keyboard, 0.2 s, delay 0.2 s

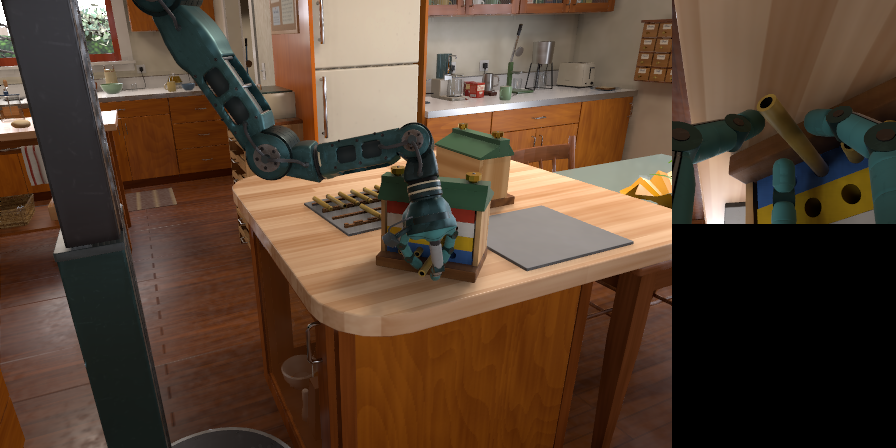R 172 424 842, 14 95 27, -9 -26 96, 39, tips 0 -25 153, 23 13 152, -27 16 153. Base. Camera 1377, -1 37 93, 100 3 0

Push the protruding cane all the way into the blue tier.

> a15 f4 s22 i4 l2 x3 middle 0 -1 -1
